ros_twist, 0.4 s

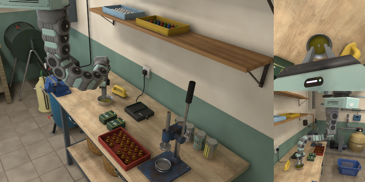R 293 336 951, 0 10 -99, -1 99 10, 40. Base. Camera 613 -1280 1906, -4 87 -49, 100 7 3

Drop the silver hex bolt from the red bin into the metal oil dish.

twist: {linear: {x: -0.005, y: -0.014, z: 0.177}, angular: {x: 0.00, y: 0.00, z: 0.00}}
gripper: {position: 0.040}
cmd_vel: {linear: {x: 0.000, y: 0.000}, angular: {z: 0.000}}
